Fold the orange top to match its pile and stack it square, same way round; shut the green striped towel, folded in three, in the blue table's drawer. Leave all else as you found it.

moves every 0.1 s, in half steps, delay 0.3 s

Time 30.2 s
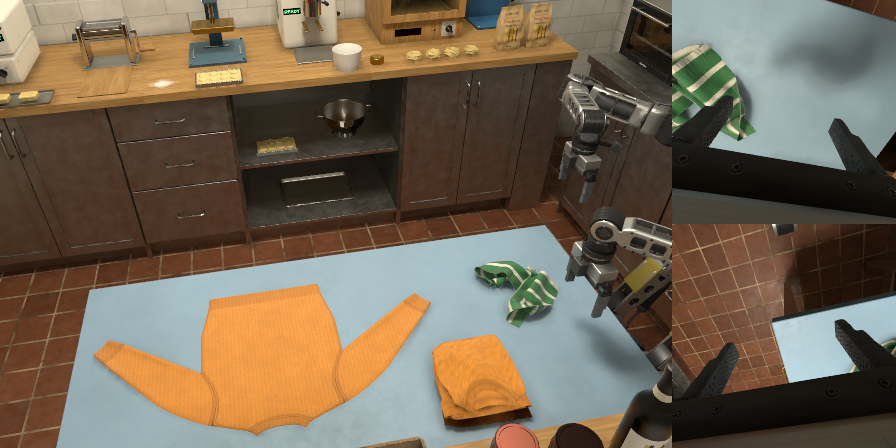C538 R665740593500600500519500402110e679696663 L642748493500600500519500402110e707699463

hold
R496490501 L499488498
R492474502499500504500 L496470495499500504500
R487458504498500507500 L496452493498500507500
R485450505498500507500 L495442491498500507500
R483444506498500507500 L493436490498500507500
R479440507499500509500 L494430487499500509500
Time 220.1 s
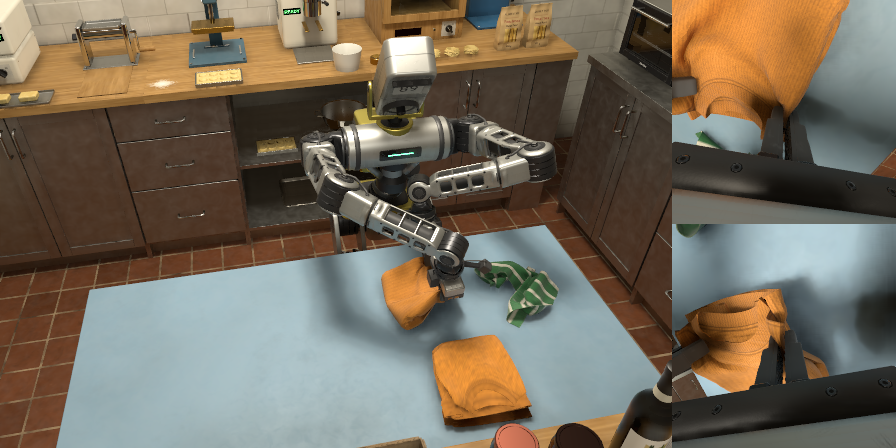C538 R563760508504596528521527406005e498693525 L557760538514596476484526595005e619689550

R482470497501500497500 L482470497499500498500
R482470495 L484468497
R481468493499502498500 L482468497
R480466496 L482468495499502498500
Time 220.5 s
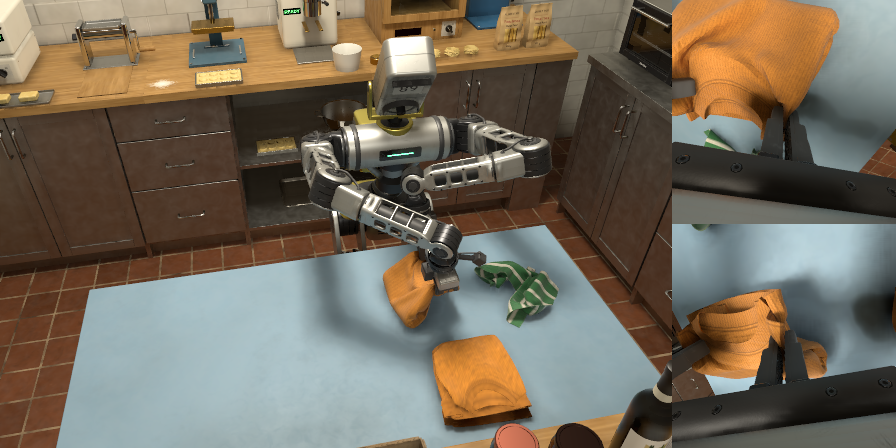C538 R559754508505596529521527406005e494689525 L553754538515596477484526595005e616686550

R477464495499502498500 L480466496
R477464495500504500500 L478464497500504500500
R475464493502506499500e479476507 L479462494500506500500
R474462492500506500500 L481462493500508500500
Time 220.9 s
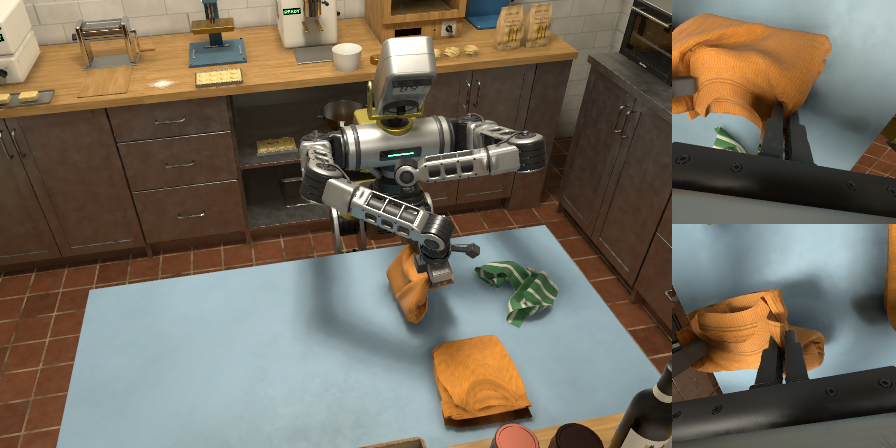C538 R555746506507596528521526406005e489686525 L549747537516596476485526595005e612682550

R474462492500506500500 L483464493500508500500
R477464493500508500500 L486464494500508500500
R480466492500514500500 L491466492500512500500
R484470490500520500500 L501468491500520500500
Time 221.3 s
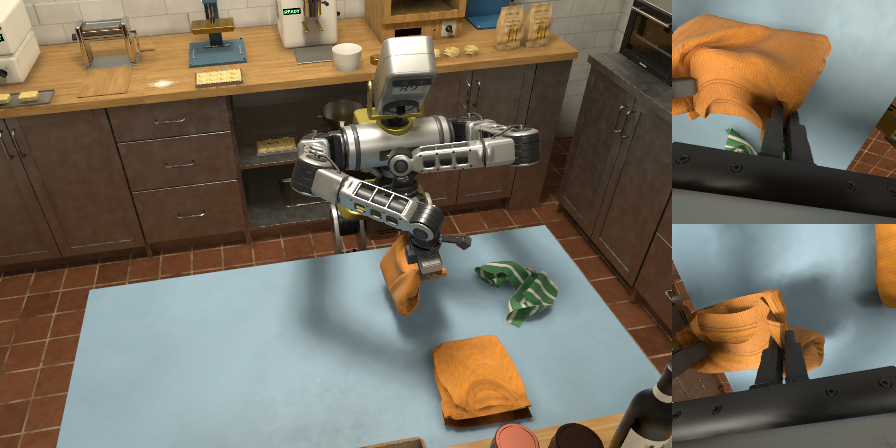C538 R549738505509596528517526405005e484681527 L545738535515596475490526596005e608678550

R487470487500528500500 L515470487499528498500
R491470484500534500500 L526472483499534498500
R492472482499536498500 L535472478501536497500
R494474481499538498500 L540474474501538497500
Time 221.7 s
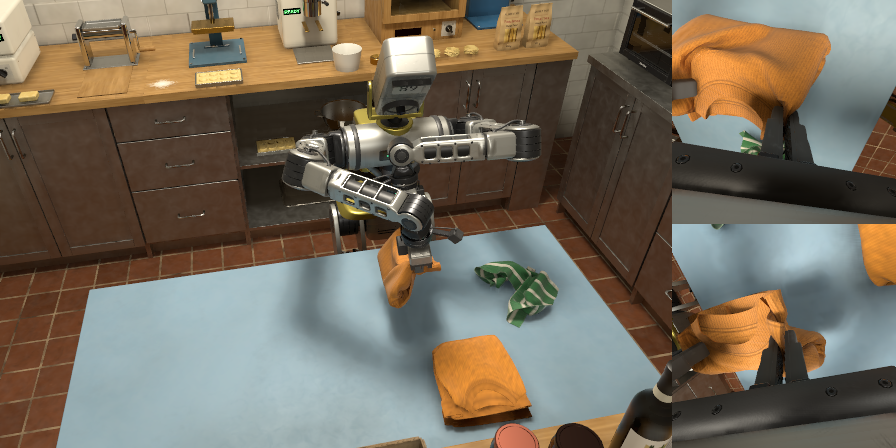C538 R545731503512596527505526404005e479678528 L544731534512596474502526596005e608676551

R494478483499538498500 L541478472499538496500
R498482482499538498500 L539482471499538496500
R501486483499536496500 L537486471499536496500
R503488484499534496500 L534488470499534496500e537508517
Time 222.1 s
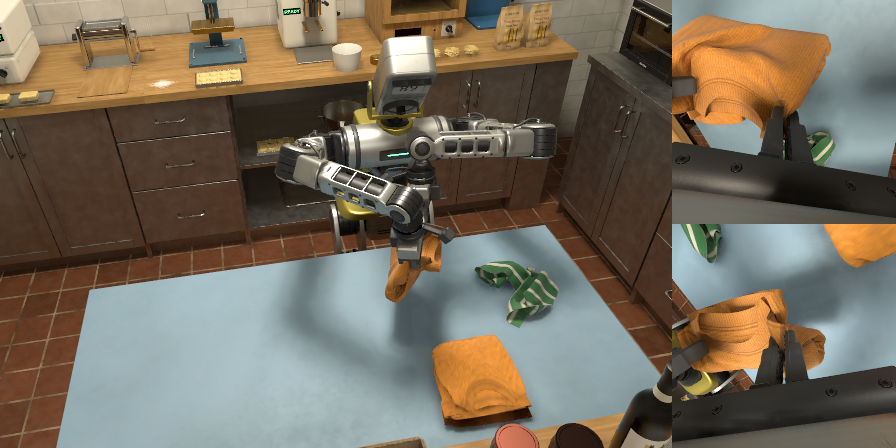C538 R543725499520595522478526406005e475675530 L552725528506596471529526592005e618677554

R504488486497532497500e493484511 L533490466497534497500
R504490486497532499500e495480512 L533490464497534497500
R504492486497532499500 L533492464497532497500
R503494484497532497500 L530494463497532497500
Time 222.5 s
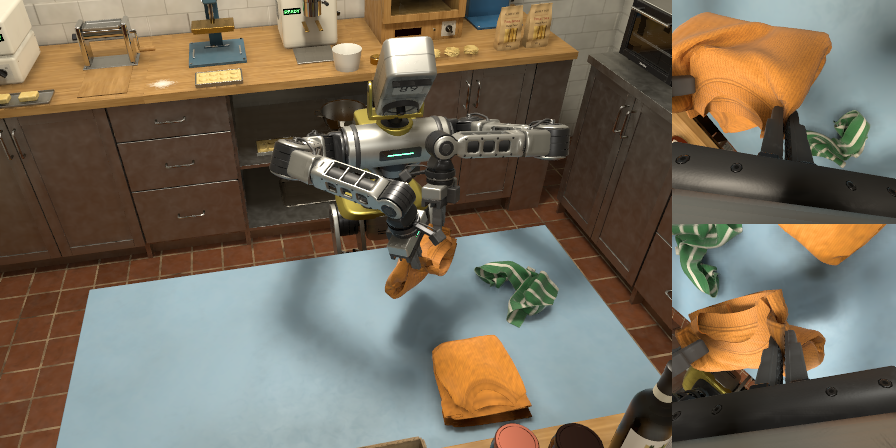C538 R544722495528595514454526415005e472673532 L560722522500595469553526581005e627679558

R503494484497530497500 L528494462499532496500
R504494486497530497500 L528494462499530496500
R504494486497530497500 L526496462497530497500
R503496484497528499500 L524496463497530497500
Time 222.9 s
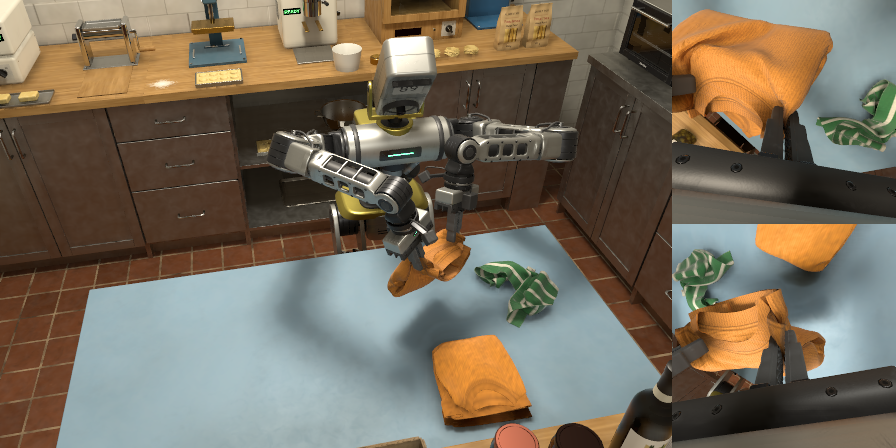C538 R545720492532595505435526428005e470669534 L567720514494594468571526565005e634682560

R503496484497524499500 L520496464497526497500
R505496484497522499500 L521496466495522497500
R506496486496520499500 L519496467495520497500
R506496487496520499500 L519496467496520499500
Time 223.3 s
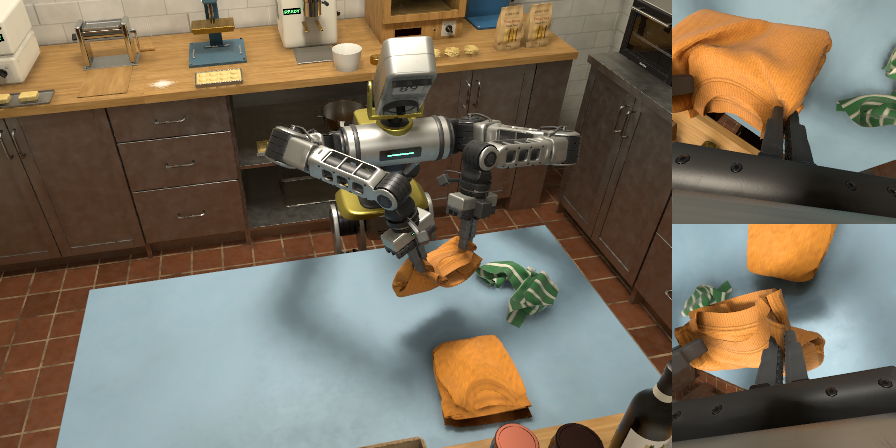C538 R546719489534594496422526443005e470667535 L572719505489594468584525547005e636686561

R508498487495520497500 L517498467496520499500
R508498487496518499500 L515498470495518497500
R506498487497516499500 L514496470497516497500
R506498487497516499500 L512498473497516499500
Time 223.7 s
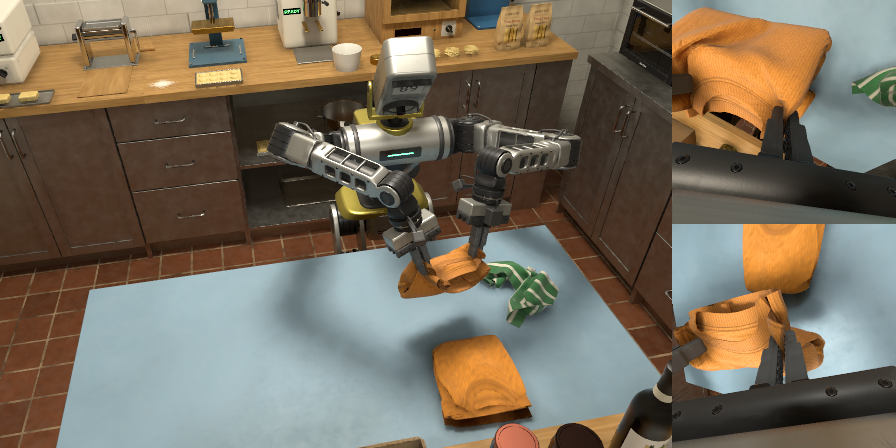C538 R547718486534593488414525456005e471665536 L576718498485593467591526533005e637688561

R506498487497514499500 L510500474497516499500
R507498489496514499500 L511500475497514499500
R507500489497514499500 L510498478497512499500
R506500492498512501500 L507498481496510499500
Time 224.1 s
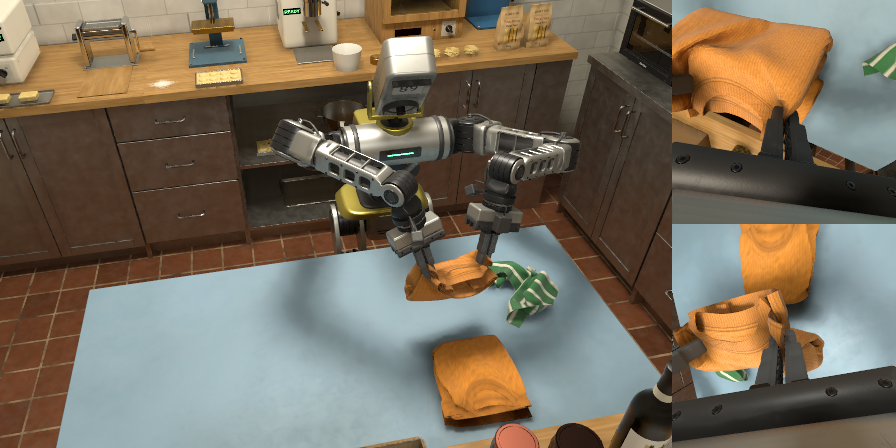C538 R549718483533592481410526466005e473664537 L579718491482593467595526520005e636689560

R503500495 L505498488497506499500
hold
hold
L500500500
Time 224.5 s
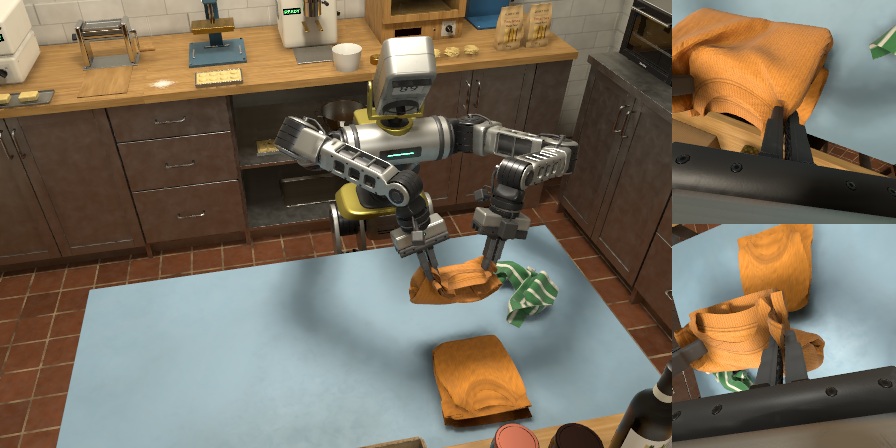C538 R550718481531592477407525474005e476662537 L581718487480592467596525512005e635690558

hold
hold
hold
hold
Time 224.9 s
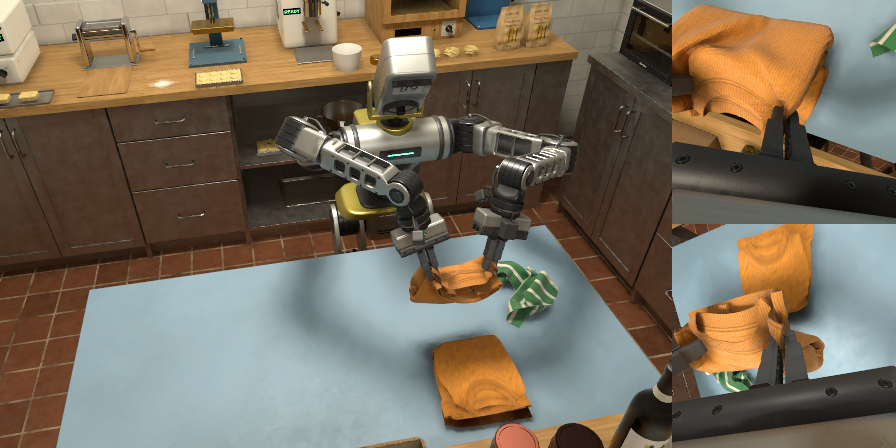C538 R550718481531592476407525474005e476662537 L581718486480592467596525511005e635690558

hold
hold
R500498500
hold
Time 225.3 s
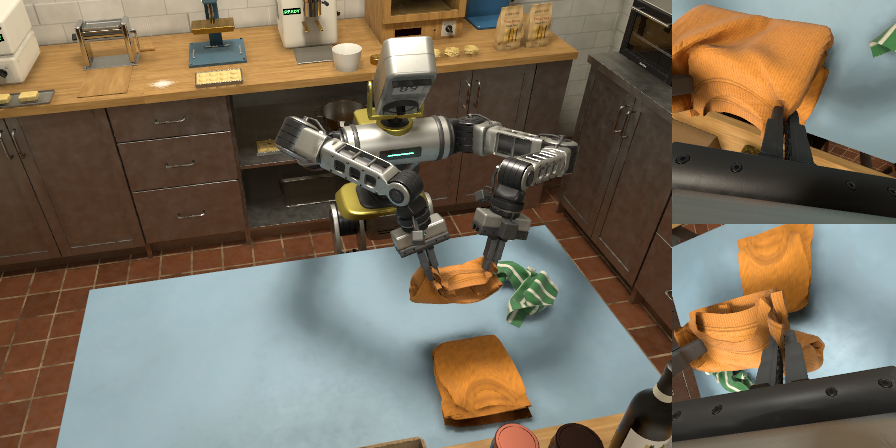C538 R550718481531592476407525474005e476662537 L581718486480592467596525512005e635690558

hold
R500500500
hold
hold
hold
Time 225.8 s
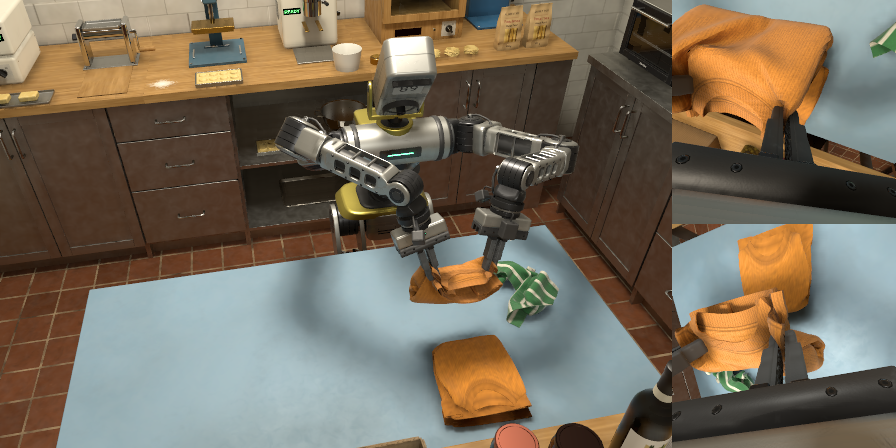C538 R550718481531592476407525474005e476662537 L581718486480592467596525512005e635690558

hold
hold
L500500500500502500500
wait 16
R505500490 L505500490498500501500
R510502480497500499500 L512500479496500499500
R513504475 L515504474
R512504473496500499500 L513506475496502499500
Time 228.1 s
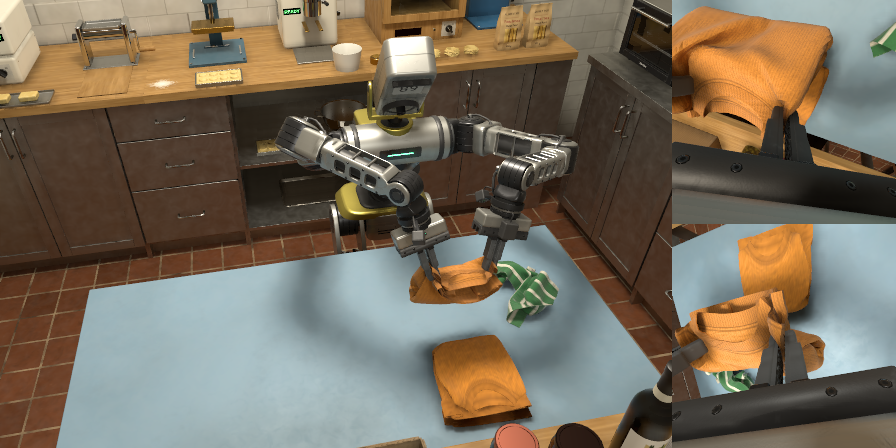C538 R551718481531592476407525474005e476662537 L581718486480592467596525511005e635690558

R510508474496502499500 L513508475496502499500
R511510475496502499500 L513510475496502499500
R510512478496500499500 L510514478496500499500
R507518481496500499500e511506496 L509518482493500498500
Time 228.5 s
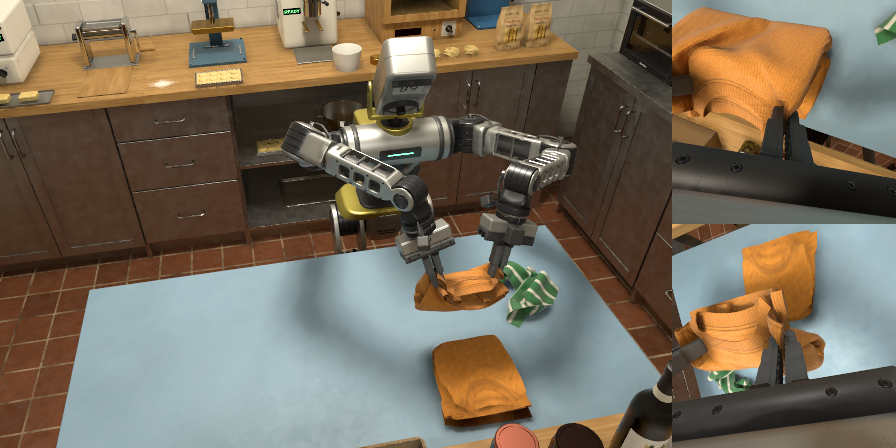C538 R553719475532591475407525473005e480665535 L584719481480591464596525510005e634691557

R504526486496500499500 L506524486
R503532489496500499500 L505532488496500499500
R502538487496500499500 L503540489496500499500
R502542487496500499500 L505542488496500499500
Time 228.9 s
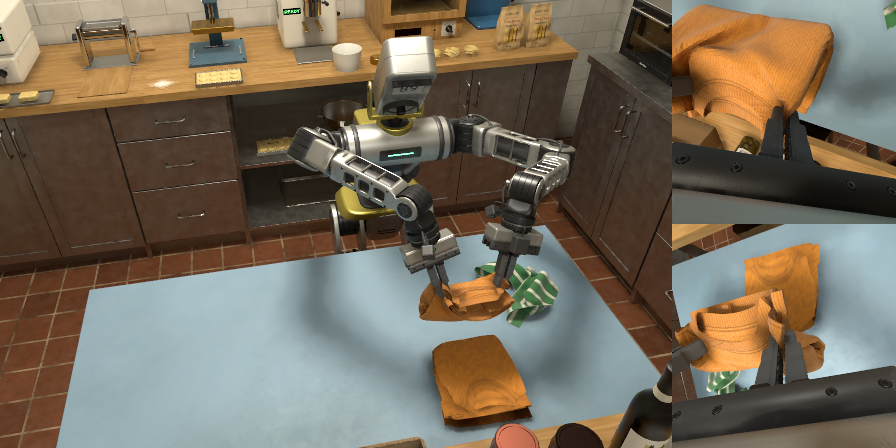C538 R555722471533590472407525473005e483667534 L586722476480590461596525509005e633693557

R503540482496500499500 L505538482496502499500
R503536478494502500500 L505536477493502498500
R505532471493502498500 L505534471493500498500
R505534469493500498500e505538482 L505534469493500498500
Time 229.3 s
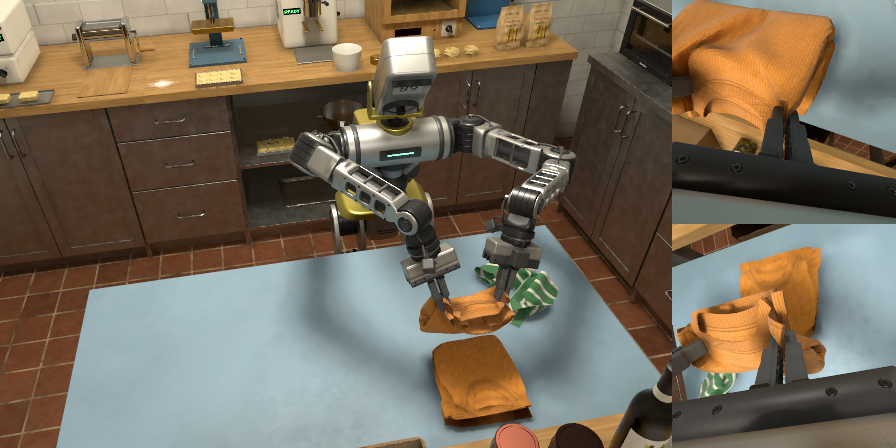C538 R556730468533589469407525471005e484670532 L587730474481589458597525508005e634697556

R504534467494500500500 L506534467493500498500
R505534465494500500500 L508534466494500500500
R508532466493500498500 L507532468494500500500
R506534467493500498500 L506534467493500498500
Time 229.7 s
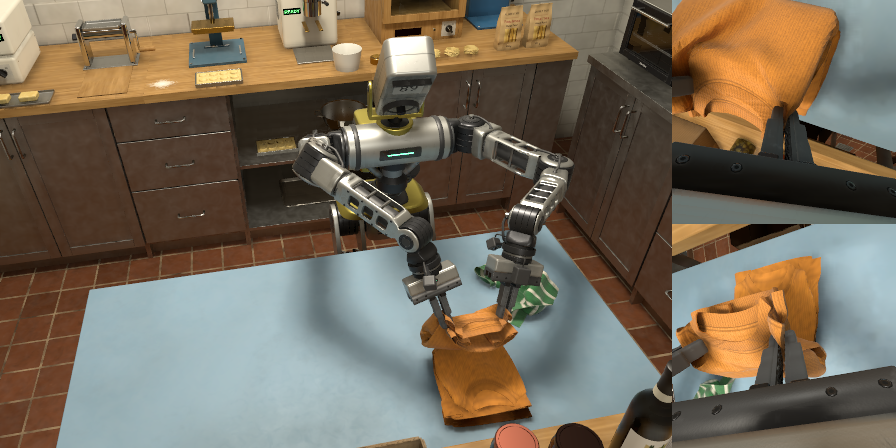C538 R557738462534587465408524471005e486677529 L588738468481587454597524506004e633701555

R504534467494500500500 L506534467493500498500
R504534467494500500500 L506532467493500498500
R505532469493502498500 L507532468493500498500
R505530471493502498500 L505532471493500498500
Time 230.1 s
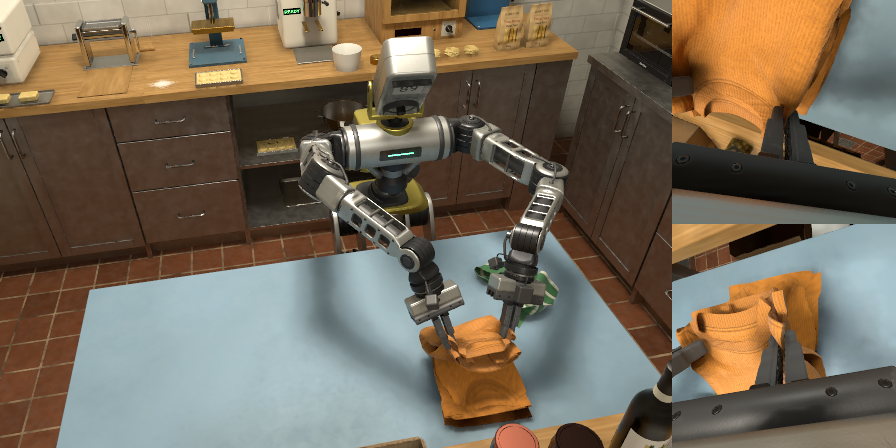C538 R559745454535585461408524469005e489684526 L589746460482585450597524505004e629706553

R503530472494500500500 L504530473
R502528474496500499500 L505528475496500499500
R503528478496500499500 L503528478496500499500
R503526478496500499500 L504526480495500497500
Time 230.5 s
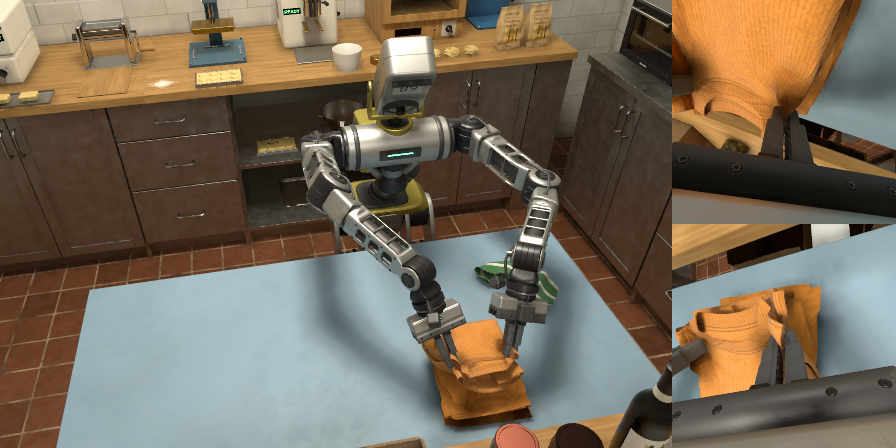C538 R560753447536583457408523469005e494692524 L591753453483583446597523504004e625710550

R502524480496500499500 L502524480495500497500
R501524483496500499500 L503524482496500499500
R503524482 L503522484496500499500
R501526485496502501500 L504524486
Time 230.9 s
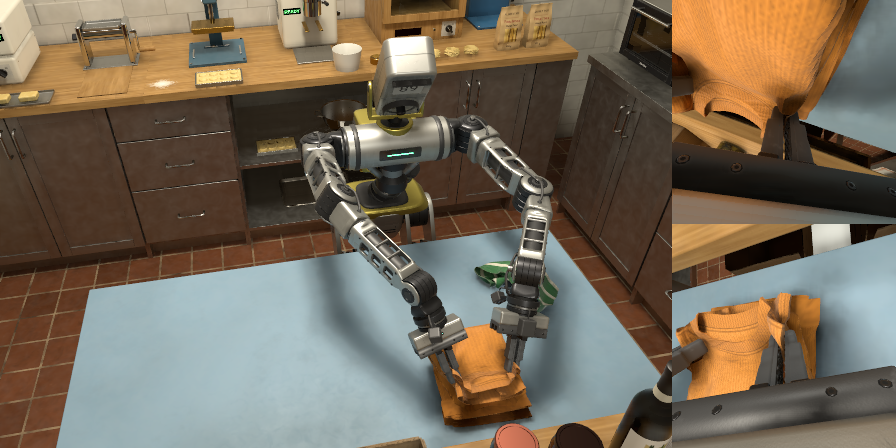C538 R561759442537581454408523467005e498700524 L591759448483581444597522504004e620713548

R501526489 L503524491
hold
hold
hold
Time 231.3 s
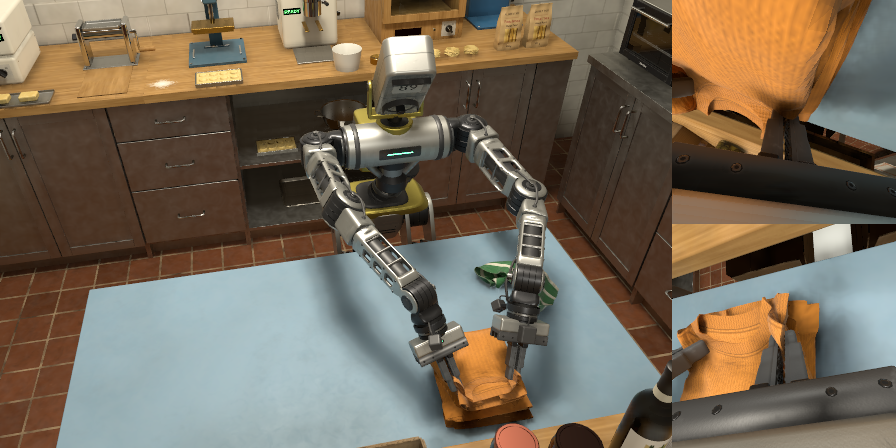C538 R561761439537579452408523467005e502705524 L592761445483579441597523503004e617715547

hold
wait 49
R500522494 L504520492
R499518492501500502510 L503518491502500499510
R498518492501500502506 L506516492502500499506
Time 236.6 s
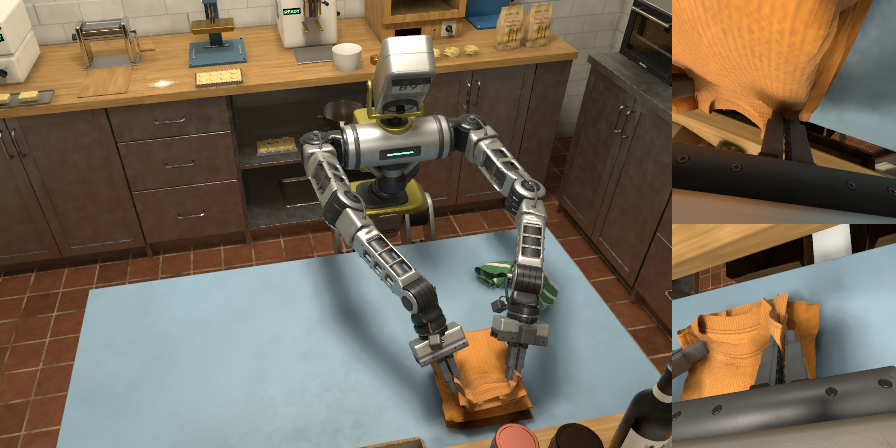C538 R561761439537579451408523467005e502705525 L592761445483579441597522503004e616715547

R496516493501500502516 L505512496502500499507
R492510496 L510510499
R488510495501500502515 L515510500501498497521
R487506498 L513506502
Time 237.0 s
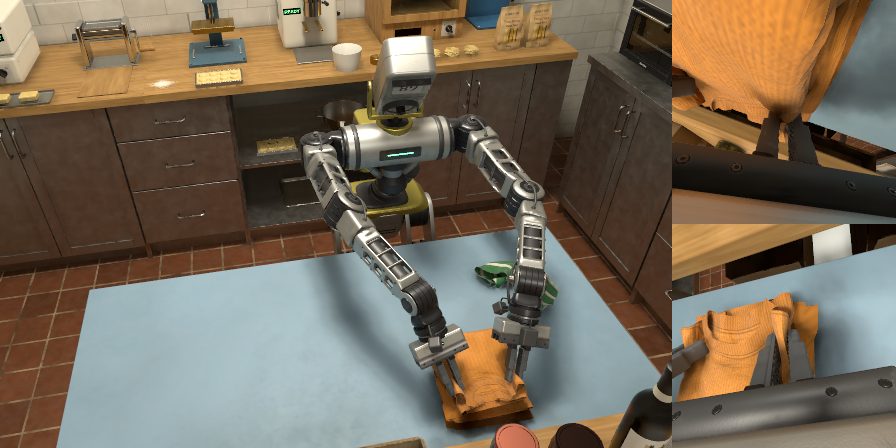C538 R561761438537579451408523467012e502706525 L592761444483579441597523502011e615715547

R489504497501500502510 L516506503502500499511
R487502498 L518504503
R489500499500500500505 L513500502500500500504
R487494500 L510494505
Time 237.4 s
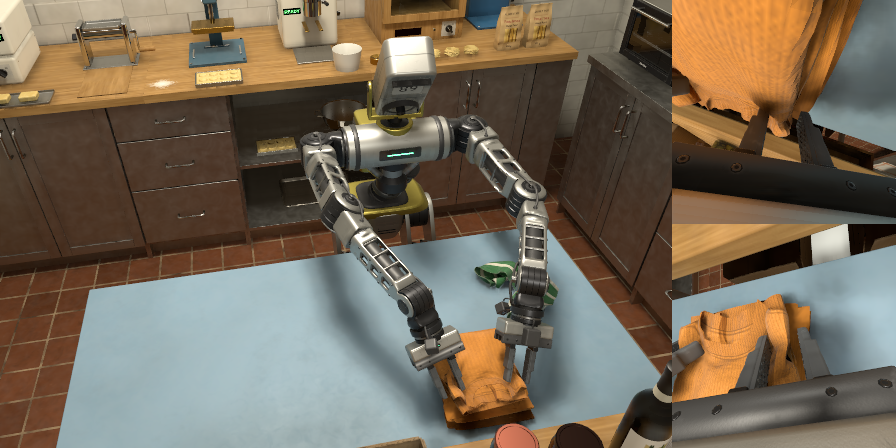C538 R558762437537579451408523467042e501706524 L594762444484579441597522503042e617715547

R490486503500500500504 L506486506500500500504
R491478505 L508478506
R492470509500500500505 L504470507500500500505
R491468511 L504466511
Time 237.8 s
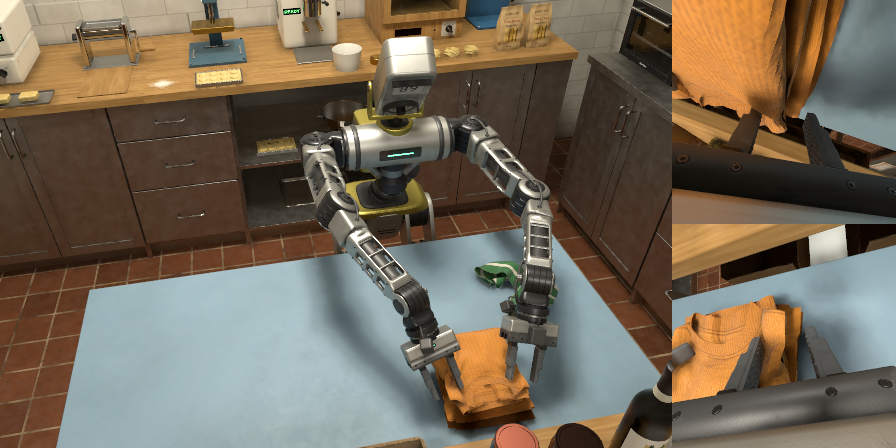C538 R556761437537579451408523467051e498704524 L597761445484579441597522503051e619715548

R491464511501500502504 L504466513500500500504
R493466511 L504466513
R492466509 L503466516502500499503
R492468509498502501500 L502470518508498498500
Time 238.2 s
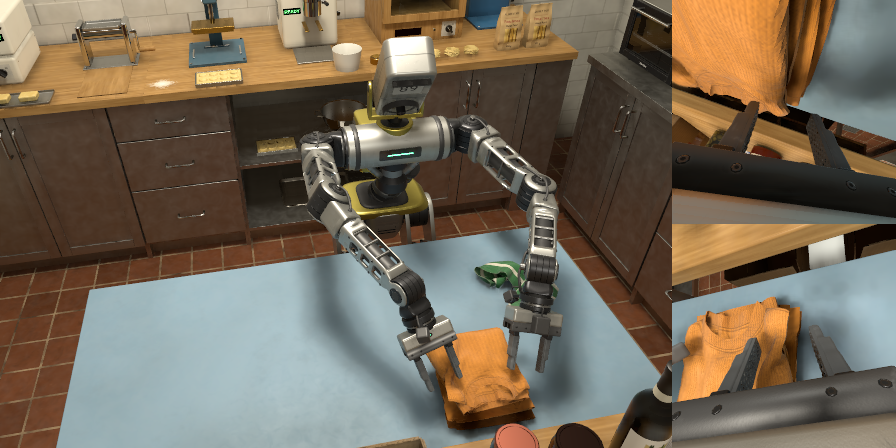C538 R554754439537579451408522467060e493698523 L598754447484579441597522503060e623712549

R492470507495504504505 L503472522511498494500
R492470507494504506500 L502474527513498494500
R492470507496506506500 L504474532515496495505
R491470505496506506500e496476506 L502474537515496495500
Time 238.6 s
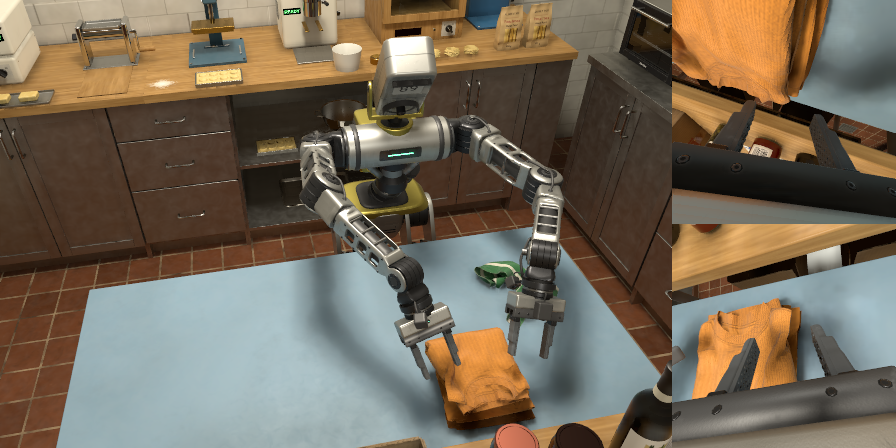C538 R552747441535579450408521468065e489691524 L599747451486582444598521505063e626708551

R494470506494506508505e494482506 L500474540515496493500
R494468506494506508500 L500474544515496493500
R494468506494504506500 L497474549515496495505
R494470506494504506500 L498472551515496495500
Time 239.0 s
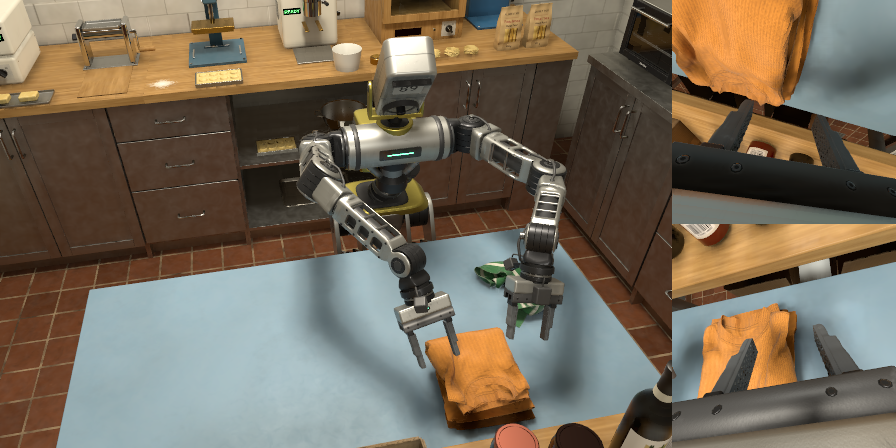C538 R550740442529578445405515471070e488684526 L599741458491588453598516509068e628703552

R491470505496506506505e494484506 L497474556515496495500
R494470506496506506500e496486506 L496474558515498495500
R494468506494506506500 L497474562515498495505
R496468508494506506500 L494474565515496493500
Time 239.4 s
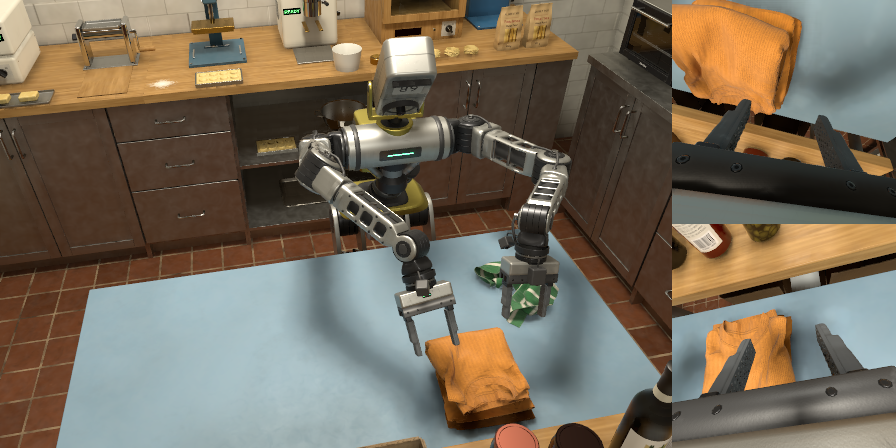C538 R549733444523577441404509474075e487679528 L599735469496593463599510514073e631698554

R494466506494506506505 L494472567515496493500
R494468506496504506500e500486506 L493472569517496494500e514472517
R496470506496504506500 L494474567515496495500
R497482503497504503500 L497486543510498497500
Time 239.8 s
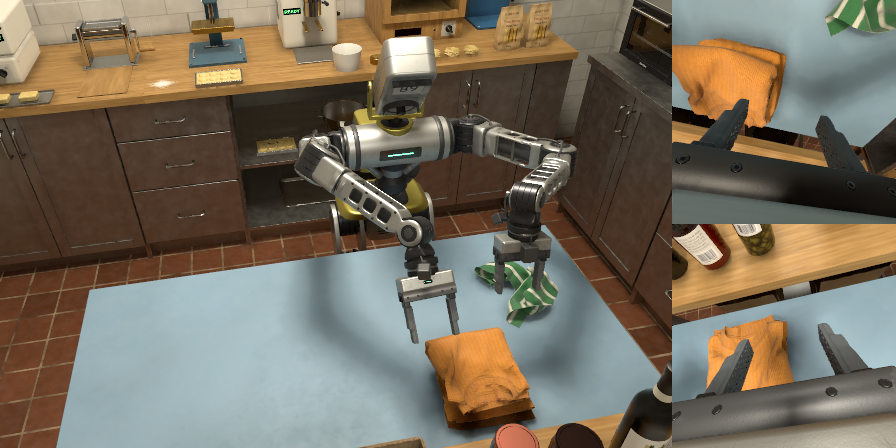C538 R548726445517575436402503478080e487675530 L598729484501596473598504517078e634693557

R500494500499502503500 L499496515504500499503
hold
hold
hold
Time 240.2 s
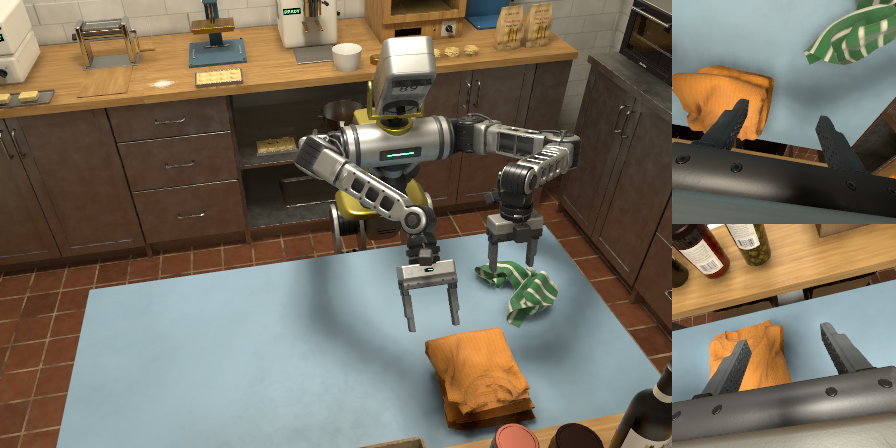C538 R547720446512574434402500481080e487672531 L597725495504598481598499519078e637688561

hold
hold
R499502515504506499503 L503502510
R496502533510512499507 L505504522503500501503
R497502543512518498500 L506504532504500501500
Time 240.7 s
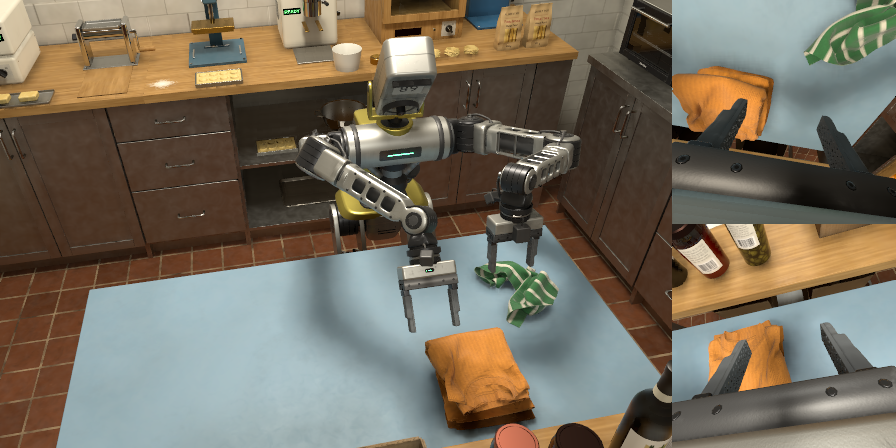C538 R547720446512574434402499481080e488672531 L596725495504598481598499519081e637688561

R498502547514520498504 L507504534504500501500
R499506551516522499500 L508504537505500503500
R503504554518524498506 L510504539505500503504
R506506559520526498500 L510506543504500501500
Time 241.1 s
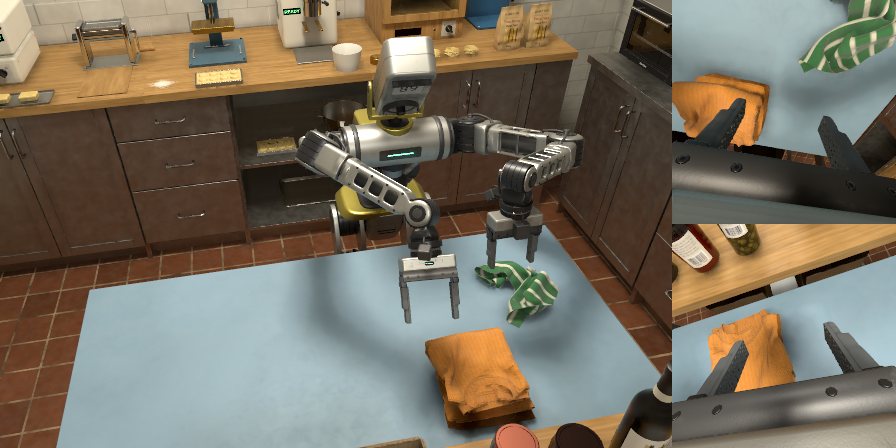C538 R546721453506578438400501491091e487669533 L597726500504599483598499519084e640689563

R507506561520526496505 L510506545504500501503
R509506562520528496500 L511506547506500500500
R511508561522530497506 L512506549507500502503
R515508560524530496500 L512506551507500502500
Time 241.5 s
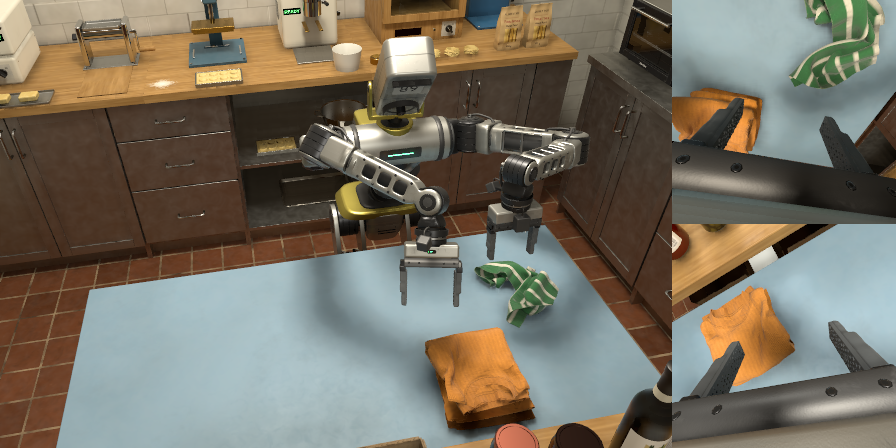C538 R547722464498585448400503508097e490666535 L599726508503599486598500519088e645690567

R518508562522530497500 L513506553507500502503
R519510559518532496500 L511506553507500502500
R524510555515534493500 L510506551506500500503
R527512552510536493500 L512508551506500500500
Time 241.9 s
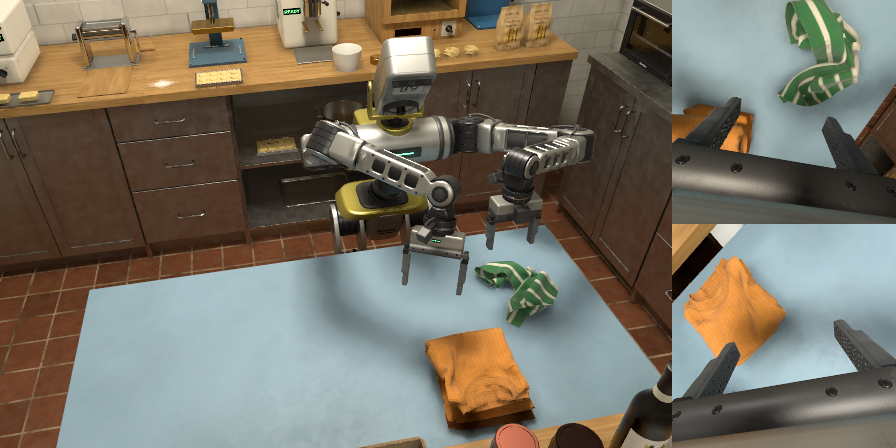C538 R550724479490593466406502533108e494665536 L602728520502600491598500519097e650691573

R530514553508536493500 L513508553507500502500
R534516552506536494500 L513506553507500502500e520500536
R537518549506536494500 L510506549507500502505
R537520545506534494500e533500510 L509506548
